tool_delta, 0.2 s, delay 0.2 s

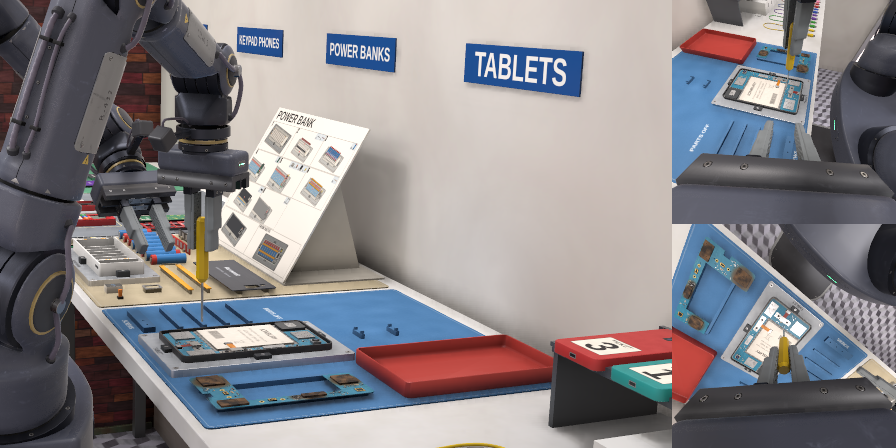R -163 294 1440, 1 100 4, -92 -1 40, 15. L -247 326 1573, 44 63 -64, -83 1 -56, 30. Base. Camera 1301, 1 18 98, 100 -4 0

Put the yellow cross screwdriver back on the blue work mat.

R465457479486469443485 L556457521494495505510 B500500500
